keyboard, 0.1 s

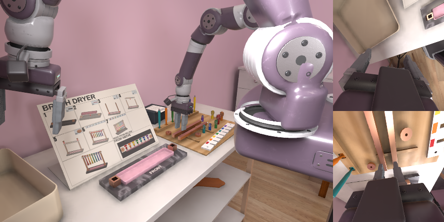R 63 420 924, -5 100 -7, 75 -1 -67, 28. L -277 166 391, -25 97 3, 95 24 18, 94. Base. Camera 486, 0 35 94, 100 1 0

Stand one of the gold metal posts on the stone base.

R> d6 f2 w12
